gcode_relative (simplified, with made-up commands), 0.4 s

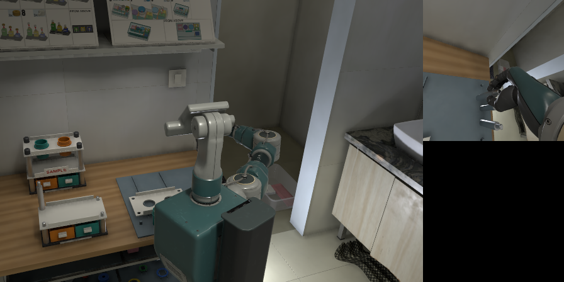R 622 -540 151, 1 1 -100, 66 -75 0, 11, tips 15 33 124, 24 57 125, 6 61 126, -10 40 60, -21 39 54. Base. Camera -563 638 1092, 61 -64 -47, -70 -72 7

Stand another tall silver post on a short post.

G91 G1 X1.8 Y90.9 Z11.4 A-0.3 B0.0 C8.0 S0.0
M100 (ring) 0.1 0.9 -1.8
M100 (little) -0.4 0.8 -1.2
